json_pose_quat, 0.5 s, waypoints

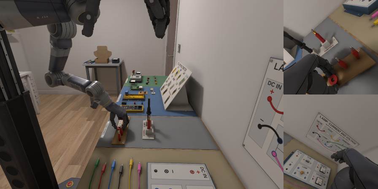R 488 -258 490, 0 0 -100, 100 0 0, 96, tips 15 -12 123, 21 106 124, 4 106 125, -13 107 122, -28 104 102. L 351 136 23, 1 0 -100, -100 -8 -1, 23, tips 15 -27 125, 24 -66 126, 6 -65 125, -10 -40 66, -21 -39 59. Base. Camera 548 -510 482, -11 92 -38, 99 12 0
{"right": {"position": [0.488, -0.258, 0.490], "rotation": [0.000, -0.707, -0.707, 0.001], "gripper": 0.096, "thumb": [0.015, -0.012, 0.123], "index": [0.021, 0.106, 0.124], "middle": [0.004, 0.106, 0.125], "ring": [-0.013, 0.107, 0.122], "little": [-0.028, 0.104, 0.102]}, "left": {"position": [0.351, 0.136, 0.023], "rotation": [0.001, -0.733, 0.680, -0.004], "gripper": 0.023, "thumb": [0.015, -0.027, 0.125], "index": [0.024, -0.066, 0.126], "middle": [0.006, -0.065, 0.125], "ring": [-0.010, -0.040, 0.066], "little": [-0.021, -0.039, 0.059]}, "base": [0.000, 0.000, 0.000]}

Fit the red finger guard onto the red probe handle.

{"right": {"rotation": [0.000, -0.707, -0.707, 0.002]}, "left": {"position": [0.349, 0.136, 0.021], "rotation": [-0.001, -0.733, 0.680, -0.001], "gripper": 0.006, "thumb": [0.016, -0.035, 0.123], "index": [0.023, -0.059, 0.125], "middle": [0.006, -0.061, 0.125], "ring": [-0.010, -0.040, 0.063], "little": [-0.020, -0.039, 0.056]}}
